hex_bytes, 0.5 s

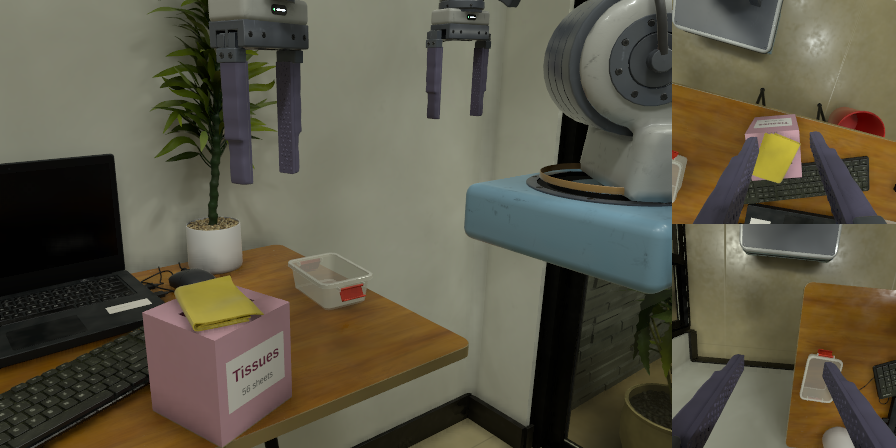R 178 60 839, 0 100 0, -82 0 -57, 80. L -62 82 486, 0 100 0, -57 0 -82, 52. Camera 1134, 0 27 96, 100 0 0

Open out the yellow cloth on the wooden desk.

80080080080080080000065866FB1380D7EE14E911
